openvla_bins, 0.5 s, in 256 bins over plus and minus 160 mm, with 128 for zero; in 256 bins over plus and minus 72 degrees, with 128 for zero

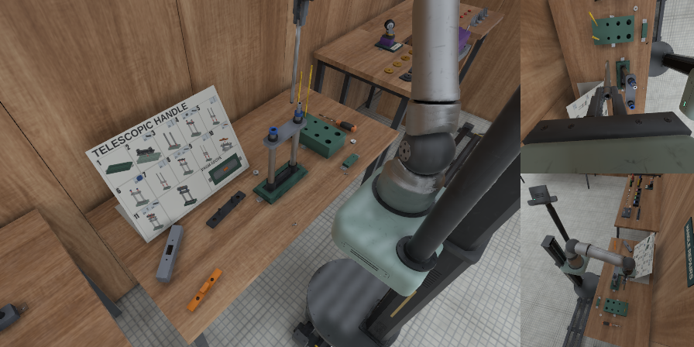R 123 -481 973, -1 67 74, 72 52 -46, 14. Base. Camera 1633, 0 -67 -74

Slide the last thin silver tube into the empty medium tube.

91 155 49 128 128 128 0 128 128 128
